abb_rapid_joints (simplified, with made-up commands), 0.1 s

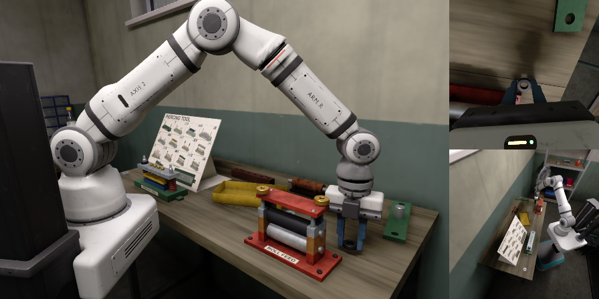R joints 86 48 89 0 43 -66, 103 -602 30, -1 0 -100, -33 -94 0, 29. Torso joints 540. Base. Camera -494 -453 402, 95 20 -25, 20 -98 -5
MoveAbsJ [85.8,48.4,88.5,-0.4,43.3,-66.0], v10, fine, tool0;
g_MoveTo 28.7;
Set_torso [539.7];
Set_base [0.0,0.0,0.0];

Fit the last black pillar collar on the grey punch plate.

MoveAbsJ [83.3,43.0,93.1,0.1,44.6,-67.0], v300, fine, tool0;
g_MoveTo 0.0;
Set_base [-0.2,0.0,0.0];
